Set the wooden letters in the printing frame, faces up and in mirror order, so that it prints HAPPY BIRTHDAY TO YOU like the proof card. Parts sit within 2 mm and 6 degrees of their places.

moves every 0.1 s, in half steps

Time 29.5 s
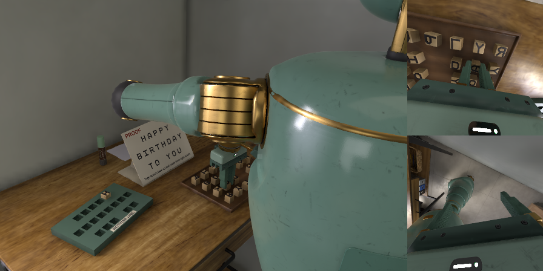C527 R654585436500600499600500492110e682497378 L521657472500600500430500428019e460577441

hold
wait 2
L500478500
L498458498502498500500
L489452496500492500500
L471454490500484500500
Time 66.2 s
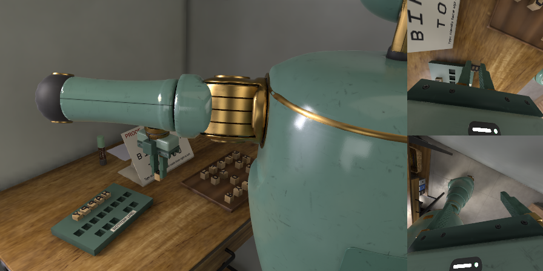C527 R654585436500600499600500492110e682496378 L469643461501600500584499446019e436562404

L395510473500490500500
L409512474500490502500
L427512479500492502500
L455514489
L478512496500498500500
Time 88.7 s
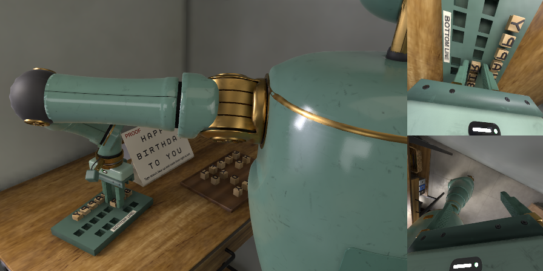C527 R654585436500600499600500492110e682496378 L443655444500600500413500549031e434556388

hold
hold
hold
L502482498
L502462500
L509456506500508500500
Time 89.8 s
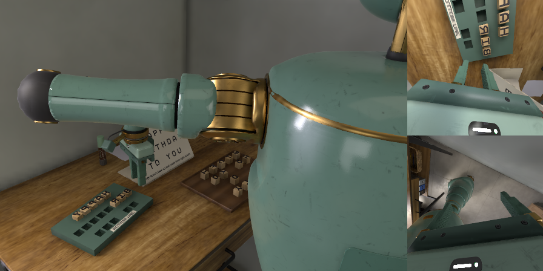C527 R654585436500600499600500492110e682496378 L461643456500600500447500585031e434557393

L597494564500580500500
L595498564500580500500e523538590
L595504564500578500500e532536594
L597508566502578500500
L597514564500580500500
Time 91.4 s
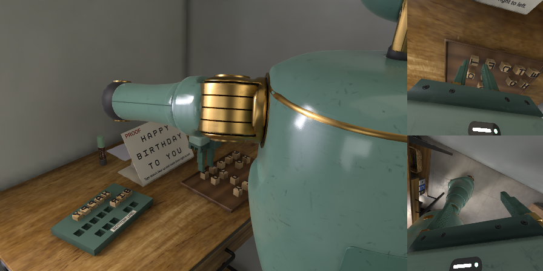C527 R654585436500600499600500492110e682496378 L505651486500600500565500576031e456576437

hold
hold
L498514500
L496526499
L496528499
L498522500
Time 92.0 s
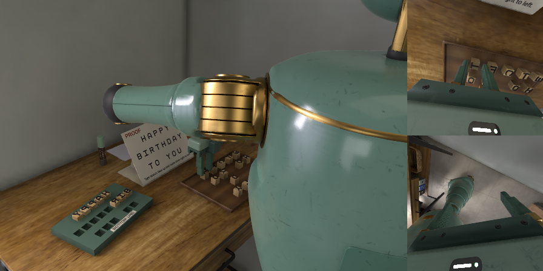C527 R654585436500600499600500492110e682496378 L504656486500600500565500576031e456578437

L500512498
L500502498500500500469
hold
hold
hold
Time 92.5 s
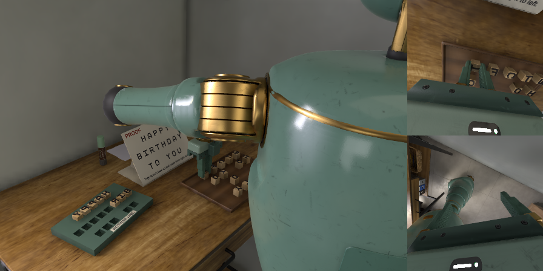C527 R654585436500600499600500492110e682496378 L504657486500600500565500576019e457578436

hold
hold
L500478500
L498458498500502500500
L489452492500506500500
L477454481500514500500
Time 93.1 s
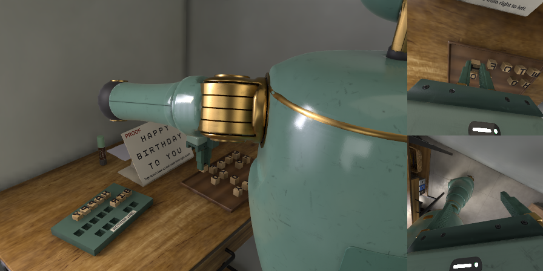C527 R654585436500600499600500492110e682496378 L503649485500600500567500574019e454575435

L449460461500532500500
L422468443500548500500
L406478430498556500500
L401486425498560502500
L399494425500562502500
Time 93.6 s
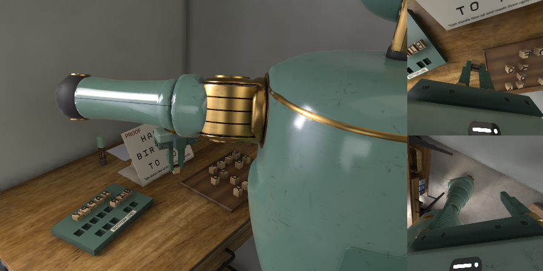C527 R654585436500600499600500492110e682496378 L480642468500600500594500535019e440566416

L399500425500562500500
L401504425498562500500
L399506425500562500500
L398510427500562500500
L402512427500560502500e496476418
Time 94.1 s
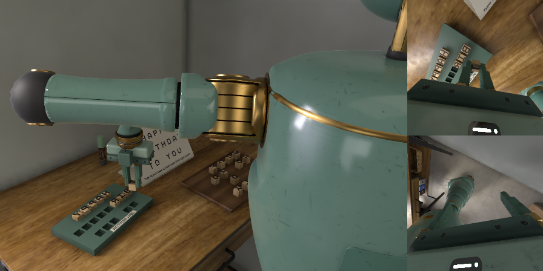C527 R654585436500600499600500492110e683496378 L453644448500600500597500477019e434556389

L415512438500552502500
L432512452500542500500
L457512469500528500500
L480512486500514500500
L493512496
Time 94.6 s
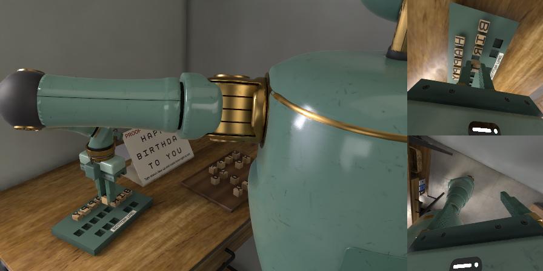C527 R654585436500600499600500492110e682496378 L440647439500600500588500452019e434553378

L500514500
hold
L500502498
hold
hold
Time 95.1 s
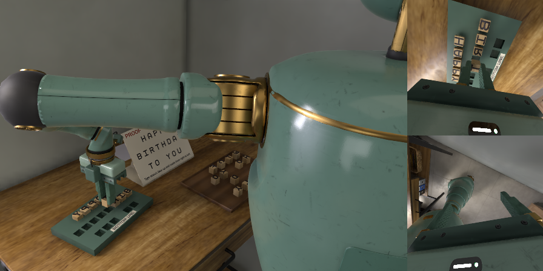C527 R654585436500600499600500492110e682496378 L440649439500600500588500452019e434553379

L502510502
L502520502500500502500
L500520502
L500514500
L500512500
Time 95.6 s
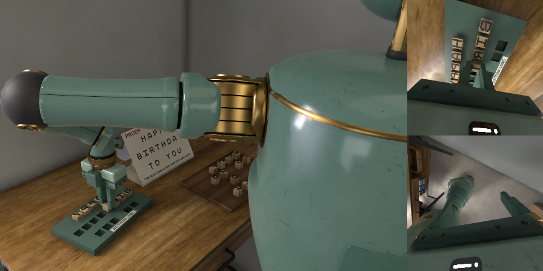C527 R654585436500600499600500492110e682496378 L440653439499600500588500452019e434554381

L500512500
L500508500
hold
hold
L500498500500500500500
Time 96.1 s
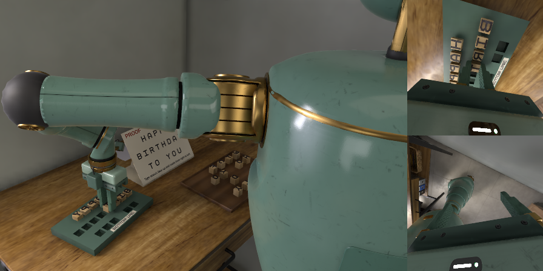C527 R654585436500600499600500492110e682496378 L440654439499600500587500452019e434555382

L500500500
L500504500
L500508500500500500514
L500506500500500500512
hold
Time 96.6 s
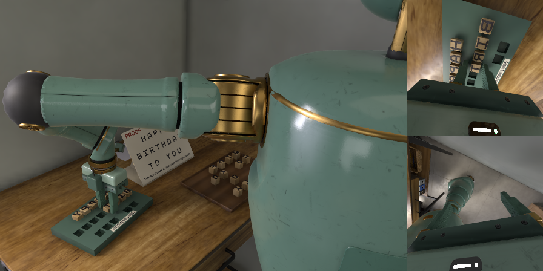C527 R654585436500600499600500492110e682496378 L440656439499600500587500452031e434555383

hold
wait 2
L500482500
L502462500500500498500
L511456506
L525462515500502500500
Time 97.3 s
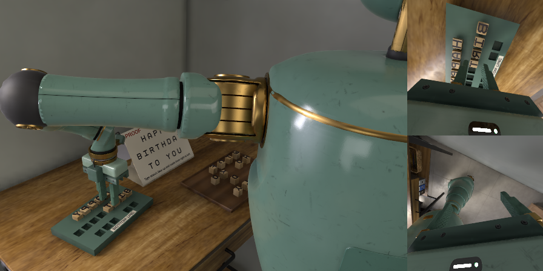C527 R654585436500600499600500492110e682496378 L442648440500600500587500451031e434553380

L552466537500504500500
L578470559500508500500
L594478570500508500500
L602486573500508500500
L603494574500510500500
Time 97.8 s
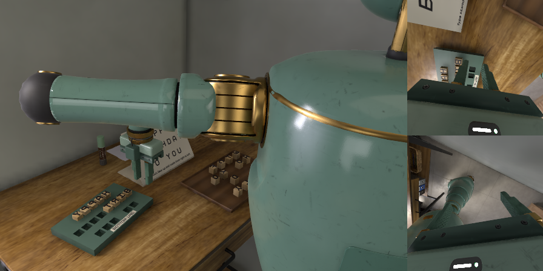C527 R654585436500600499600500492110e682496378 L464643457500600500584500446031e434558394

L603498574500510500500
L603498576500508500500
L603498576500508500500e541528608
L603498574500510500500
L603498574502510500500
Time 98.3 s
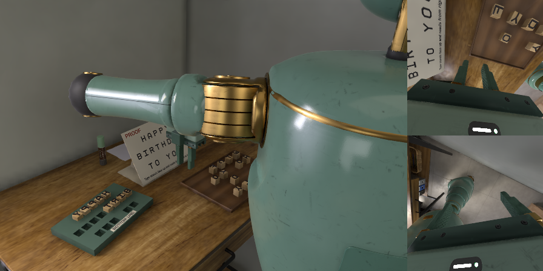C527 R654585436500600499600500492110e682496378 L493643477500600499579500439031e444567423

L603500574502508500500
L603500574502508500500
L603502574500510498500
L603508574500510498500
L603512576502508500500
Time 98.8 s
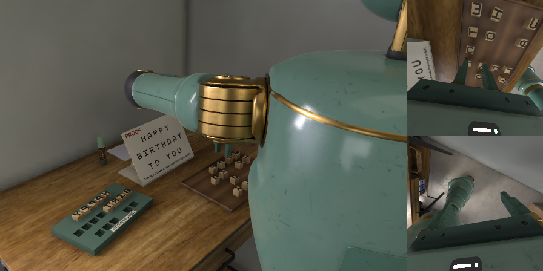C527 R654585436500600499600500492110e682496378 L521644497500600499574499432031e467572447

L600514573502508500500
L587514562502508498500
L569516551502506498500
L542518533
L517518516
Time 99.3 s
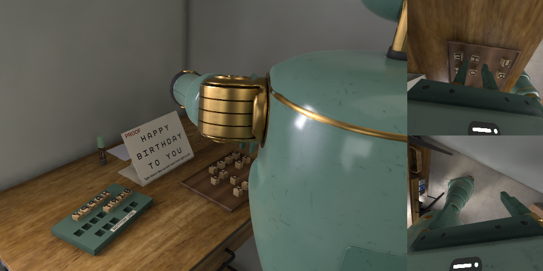C527 R654585436500600499600500492110e682496378 L540649511500600499570499429031e492576459

L503516505
L498514502502502500500
L498510500
hold
hold
hold
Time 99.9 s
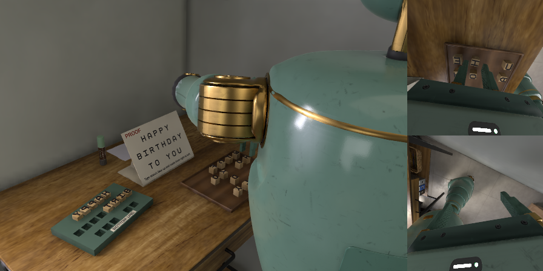C527 R654585436500600499600500492110e682496378 L540651511500600500570500428031e493577459

hold
hold
L500512500
L502524502
L502528500
L500522500
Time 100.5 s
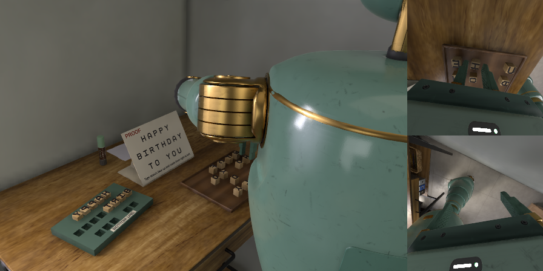C527 R654585436500600499600500492110e682496378 L540655511500600500570500428031e495579459

L498512500
L500504500500500500469
hold
hold
hold
L498498500
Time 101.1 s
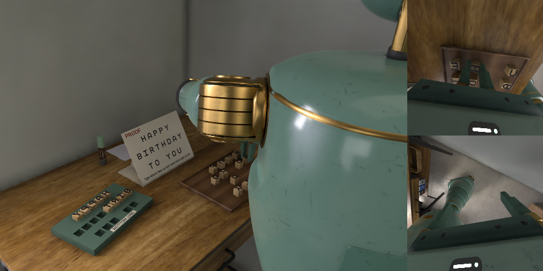C527 R654585436500600499600500492110e682496378 L540657511500600500570500428019e496580458

hold
hold
hold
L500478498
L498456498
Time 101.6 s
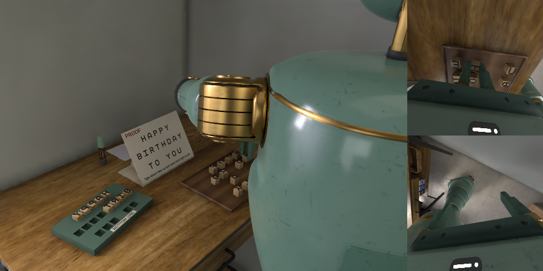C527 R654585436500600499600500492110e682496378 L540654511500600500570500428019e495580459

L489450492500498500500
L477456481
L451462462500496500500
L424466444500494500500
L408476430498492500500
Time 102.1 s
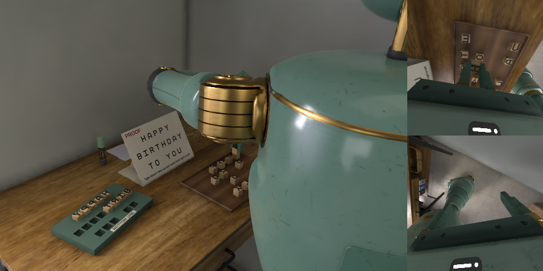C527 R654585436500600499600500492110e683496378 L528643502500600501572501431019e479573455

L403486425498492500500
L403494425498492500500
L403500425498492500500
L403502425496492499500
L403502425498492502500
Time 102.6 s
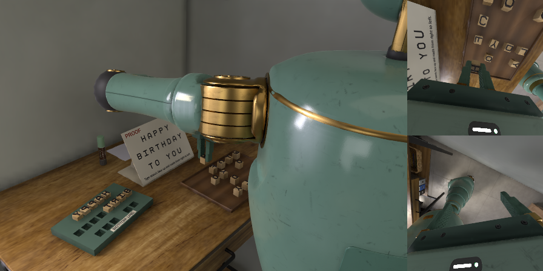C527 R654585436500600499600500492110e683496378 L502642482501600501577500436019e453569435

L403502425498492502500
L403502423498492500500
L403500425498492500500
L403500425498492500500
L403502425500492500500
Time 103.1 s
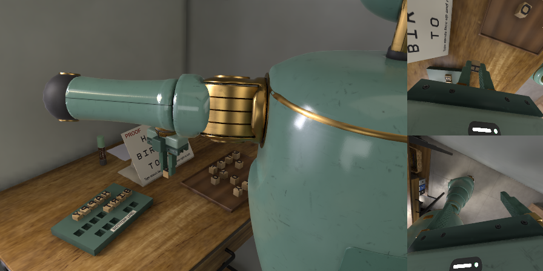C527 R654585436500600499600500492110e683496378 L475642462501600500582500442019e438563409

L405502426500492500500
L404504428500492502500
L404508428498492502500
L404510428498492500500
L408512430500492500500e503476423
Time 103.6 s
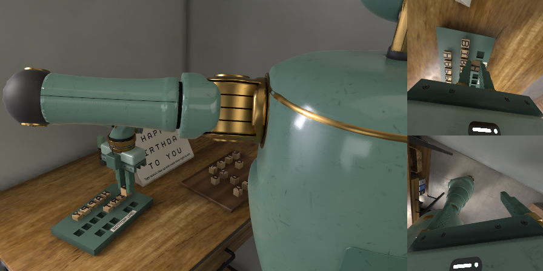C527 R654585436500600499600500492110e682496378 L449644443500600500586500448019e434554383

L418512439500492500500
L435512450500494500500
L460514467
L482514486
L493514496
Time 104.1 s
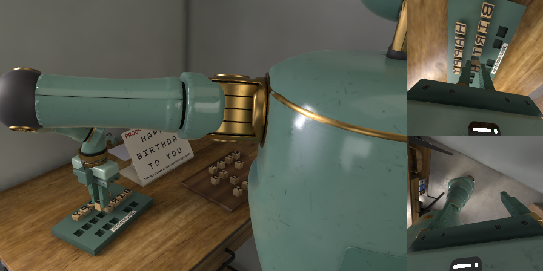C527 R654585436500600499600500492110e682496378 L437647433500600500587500451019e435551374

L498512500
L500508500
hold
hold
hold
L502508500
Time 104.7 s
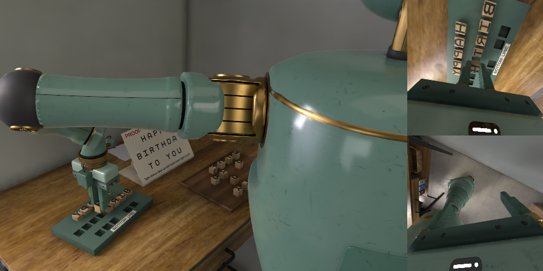C527 R654585436500600499600500492110e682496378 L437649433500600500587500451019e435551375

L504518501
L502518500500500502500
L500514500
L500514500
L500512500
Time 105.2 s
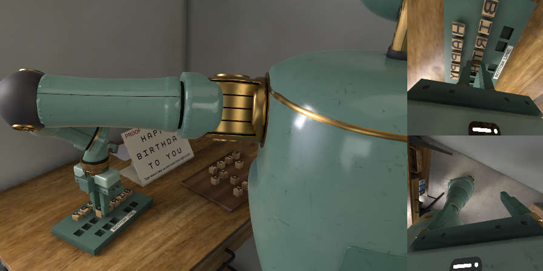C527 R654585436500600499600500492110e682496378 L437653433499600500587501451019e434553377

L500510500
L500510500
hold
hold
L500502500
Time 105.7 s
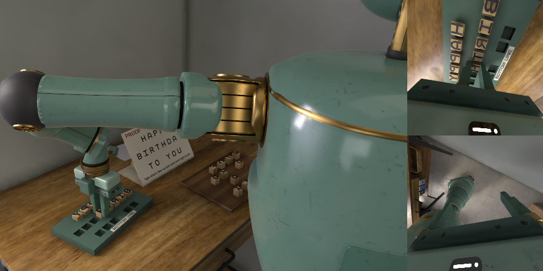C527 R654585436500600499600500492110e682496378 L437655433499600500587501451019e434553378

L500508500500500500514
L500506500500500500512
hold
hold
hold
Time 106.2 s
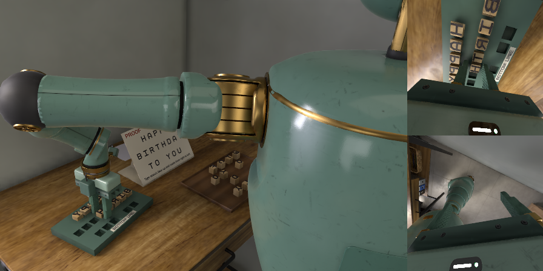C527 R654585436500600499600500492110e682496378 L437656433499600500587501451031e434553379

hold
hold
L500482500500500498500
L502464500
L511458504
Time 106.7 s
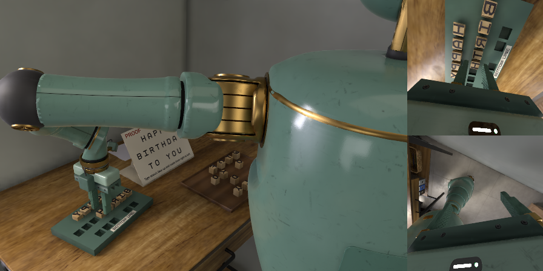C527 R654585436500600499600500492110e682496378 L437651434500600500587500451031e435552377

L524460511500502500500
L554464527500504500500e499504506
L582470541500506500500e496516528
L598478550500508500500
L603486553498508500500
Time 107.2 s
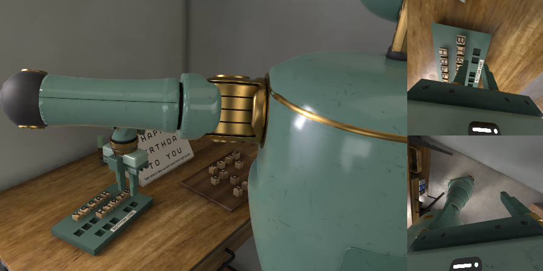C527 R654585436500600499600500492110e682496378 L456643443500600500585500447031e434554381

L605494554500508500500
L605498554500510500500
L605500554500510500500
L605498556500508500500
L605500556500508500500
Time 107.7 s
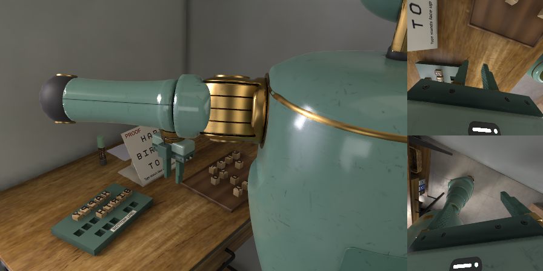C527 R654585436500600499600500492110e682496378 L485642458499600500580500440031e437563406

L605500554500508498500e542530604
L605504554500508498500e552524604
L605506554500510500500
L607510554502510500500
L603514553502508498500
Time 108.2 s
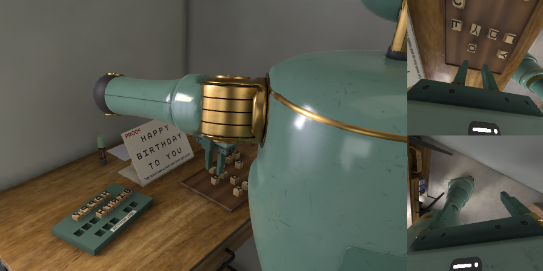C527 R654585436500600499600500492110e682496378 L514645473500600500575500434031e452571434

L591516547502506498500
L572516537500506500500
L542516523
L518516510502502498500
L504518501
